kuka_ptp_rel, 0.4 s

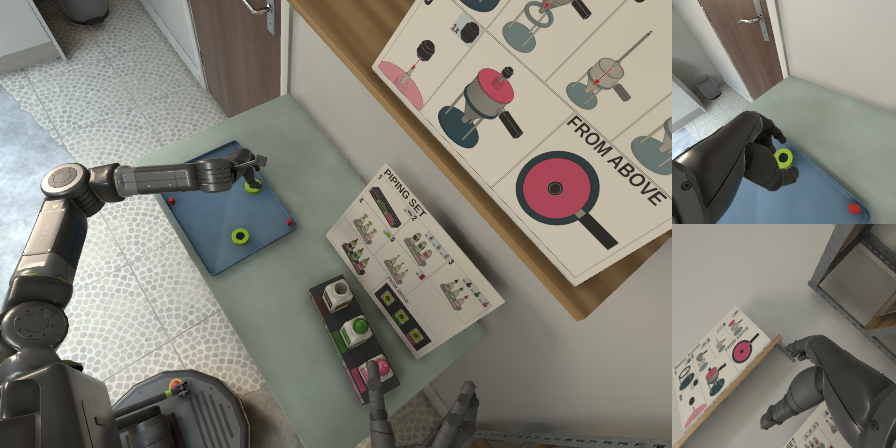R joints 69 -1 -2 121 11 -80 84, 530 -121 553, 63 77 11, 73 -63 26, 96, tips 15 -12 123, 21 106 124, 4 106 125, -13 107 122, -28 104 102. L joints 58 70 -47 99 41 -83 104, 547 492 120, 38 -14 -91, -30 -95 2, 26, tips 15 -19 124, 15 -75 125, 6 -44 74, -10 -41 66, -21 -39 60. Torso joints 238. Base. Camera 359 -83 1067, 30 34 -89, 88 -45 13

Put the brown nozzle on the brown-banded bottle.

R: PTP_REL {A1 -0.05, A2 0.03, A3 0.04, A4 0.00, A5 0.04, A6 0.04, A7 -0.02}
L: PTP_REL {A1 -2.14, A2 1.62, A3 1.15, A4 -12.39, A5 -0.74, A6 4.50, A7 -1.86}
L: GRIP(26.0)
